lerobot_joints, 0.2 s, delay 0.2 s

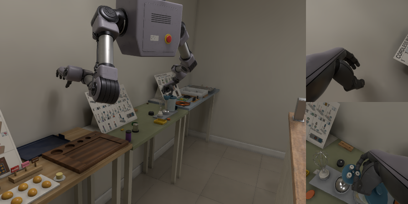R joints 14 48 54 81 -64 -53, 431 -600 954, -10 15 -98, 94 33 -5, 6, tips 15 31 109, 22 61 110, 5 43 71, -11 40 63, -27 38 57. L joints -40 17 139 0 -19 5, 370 281 1144, 67 -2 -74, -72 22 -66, 40, tips 15 -19 124, 23 -74 125, 5 -75 125, -13 -75 122, -34 -75 109. Torso joints 648. Base. Camera -909 760 1393, 72 -65 -26, -66 -75 6
{"right_j1.pos": 14.4, "right_j2.pos": 48.3, "right_j3.pos": 54.4, "right_j4.pos": 80.7, "right_j5.pos": -64.5, "right_j6.pos": -52.6, "right_grip.pos": 6, "right_thumb_x.pos": 15.3, "right_thumb_y.pos": 31.0, "right_thumb_z.pos": 108.6, "right_index_x.pos": 22.1, "right_index_y.pos": 60.7, "right_index_z.pos": 109.6, "right_middle_x.pos": 5.0, "right_middle_y.pos": 43.4, "right_middle_z.pos": 71.3, "right_ring_x.pos": -11.4, "right_ring_y.pos": 40.5, "right_ring_z.pos": 63.3, "right_little_x.pos": -27.3, "right_little_y.pos": 38.4, "right_little_z.pos": 56.5, "left_j1.pos": -40.1, "left_j2.pos": 17.2, "left_j3.pos": 138.8, "left_j4.pos": 0.1, "left_j5.pos": -19.1, "left_j6.pos": 5.4, "left_grip.pos": 42, "left_thumb_x.pos": 15.2, "left_thumb_y.pos": -19.0, "left_thumb_z.pos": 124.1, "left_index_x.pos": 22.9, "left_index_y.pos": -74.3, "left_index_z.pos": 125.4, "left_middle_x.pos": 5.0, "left_middle_y.pos": -74.6, "left_middle_z.pos": 125.3, "left_ring_x.pos": -13.2, "left_ring_y.pos": -74.7, "left_ring_z.pos": 121.8, "left_little_x.pos": -33.9, "left_little_y.pos": -75.0, "left_little_z.pos": 109.5, "t1.pos": 647.8, "forward.pos": 0.0, "left.pos": 0.0, "turn_left.pos": 0.0}

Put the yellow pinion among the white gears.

{"right_j1.pos": -9.7, "right_j2.pos": 57.1, "right_j3.pos": 86.0, "right_j4.pos": 77.1, "right_j5.pos": -46.6, "right_j6.pos": -21.9, "right_grip.pos": 14, "right_thumb_x.pos": 15.2, "right_thumb_y.pos": 26.4, "right_thumb_z.pos": 108.5, "right_index_x.pos": 22.2, "right_index_y.pos": 66.0, "right_index_z.pos": 109.7, "right_middle_x.pos": 5.0, "right_middle_y.pos": 43.5, "right_middle_z.pos": 74.0, "right_ring_x.pos": -11.4, "right_ring_y.pos": 40.3, "right_ring_z.pos": 65.9, "right_little_x.pos": -27.3, "right_little_y.pos": 37.4, "right_little_z.pos": 58.9, "left_j1.pos": -40.1, "left_j2.pos": 17.3, "left_j3.pos": 138.8, "left_j4.pos": -0.1, "left_j5.pos": -19.1, "left_j6.pos": 5.8, "left_grip.pos": 42, "left_thumb_x.pos": 15.2, "left_thumb_y.pos": -18.9, "left_thumb_z.pos": 124.1, "left_index_x.pos": 22.7, "left_index_y.pos": -73.8, "left_index_z.pos": 125.3, "left_middle_x.pos": 5.0, "left_middle_y.pos": -74.0, "left_middle_z.pos": 125.3, "left_ring_x.pos": -13.6, "left_ring_y.pos": -75.1, "left_ring_z.pos": 121.7, "left_little_x.pos": -34.0, "left_little_y.pos": -75.2, "left_little_z.pos": 109.5, "t1.pos": 647.8, "forward.pos": 0.0, "left.pos": 0.1, "turn_left.pos": 0.0}
